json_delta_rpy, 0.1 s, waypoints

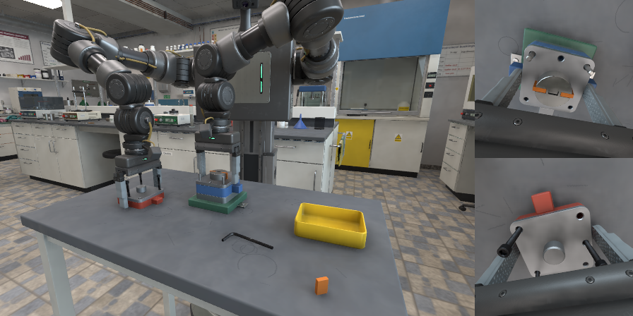R 458 -195 14, 0 0 -100, 98 -17 0, 110. L 413 16 73, 0 0 -100, -17 -99 0, 90. Camera 987 234 267, -94 -27 -23, -27 96 0

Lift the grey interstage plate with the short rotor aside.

{"right": {"position": {"x": -0.2, "y": -0.5, "z": 27.4}, "rotation": {"roll": 0.3, "pitch": 0.1, "yaw": -0.4}}, "left": {"position": {"x": -0.9, "y": 1.2, "z": 24.8}, "rotation": {"roll": -0.1, "pitch": -0.3, "yaw": -0.3}, "grip": 0.72}}
